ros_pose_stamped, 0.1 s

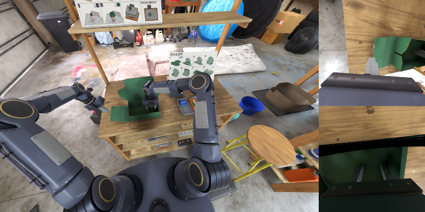R 543 -52 895, 1 0 -100, -2 -100 0, 50. L 546 264 956, 0 -36 -93, -1 -93 36, 0. Base. Head -12 52. Camera 44 -15 1561, 61 -12 -78, -20 -98 0
right_pose: {position: {x: 0.5425, y: -0.0518, z: 0.8947}, orientation: {x: -1.000, y: 0.009, z: -0.003, w: 0.001}}
right_gripper: {position: 0.0504}
left_pose: {position: {x: 0.5462, y: 0.2636, z: 0.9564}, orientation: {x: 0.983, y: -0.006, z: 0.000, w: 0.182}}
left_gripper: {position: 0.0000}
base: {forward: 0.0000, left: 0.0000, turn_left: 0.000}
head: {pan: -0.202, tilt: 0.902}

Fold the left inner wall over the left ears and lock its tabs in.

right_pose: {position: {x: 0.5422, y: -0.0517, z: 0.8791}, orientation: {x: -1.000, y: 0.009, z: -0.002, w: 0.004}}
right_gripper: {position: 0.0502}
left_pose: {position: {x: 0.5470, y: 0.2640, z: 0.9527}, orientation: {x: 0.983, y: -0.005, z: -0.001, w: 0.182}}
left_gripper: {position: 0.0002}
